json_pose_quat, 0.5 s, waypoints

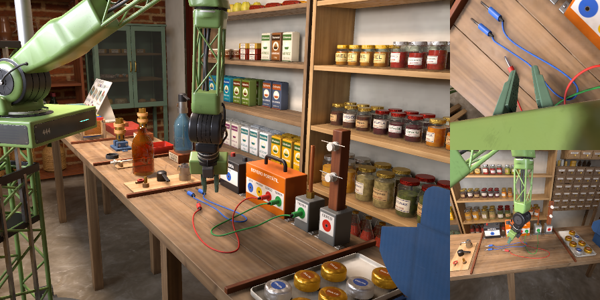R 664 58 64, -8 41 -91, 98 19 1, 26. Base. Camera 1016 -1151 501, -24 94 -24, 97 25 0
{"arm": {"position": [0.664, 0.058, 0.064], "rotation": [0.165, -0.620, -0.754, -0.139], "gripper": 0.026}, "base": [0.000, 0.000, 0.000]}

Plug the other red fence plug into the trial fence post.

{"arm": {"position": [0.627, 0.055, 0.048], "rotation": [0.183, -0.528, -0.821, -0.115]}, "base": [0.000, 0.000, 0.001]}
